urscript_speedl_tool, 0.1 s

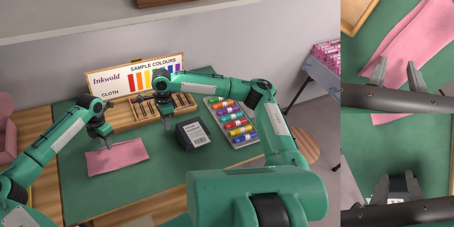R 12 799 579, 10 96 -26, -34 28 90, 30. L -231 850 509, 14 97 -19, 79 -22 -58, 36. Camera 913, 3 78 62, 100 -4 0

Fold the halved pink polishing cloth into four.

speedl(in_tool([-0.269, -0.087, 0.032, -0.18, 0.01, -0.03]), a=5) # right
rq_move(185) # right
speedl(in_tool([0.082, 0.123, 0.019, 0.21, 0.21, -1.06]), a=5) # left
rq_move(171) # left
